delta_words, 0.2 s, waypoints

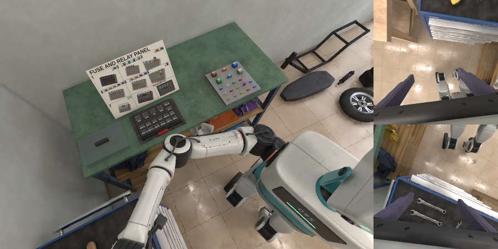R -141 701 -74, 0 100 0, 68 0 -73, 128. L 214 659 -314, 0 100 0, -68 0 73, 128. Base. Camera 1822, -5 90 43, 100 5 0

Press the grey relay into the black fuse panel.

R left 1 down 1 away 1 tipaway 0 L left 1 up 1 tipaway 0 B517499464
